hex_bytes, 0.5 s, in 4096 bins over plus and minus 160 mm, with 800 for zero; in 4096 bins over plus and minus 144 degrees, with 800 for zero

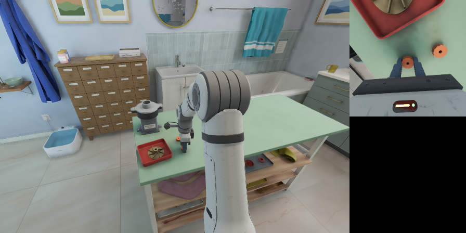R 49 581 571, 1 100 -1, -4 1 100, 29. Camera 1419, 0 55 83, 100 0 0

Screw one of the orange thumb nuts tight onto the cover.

800800727800800800FFD
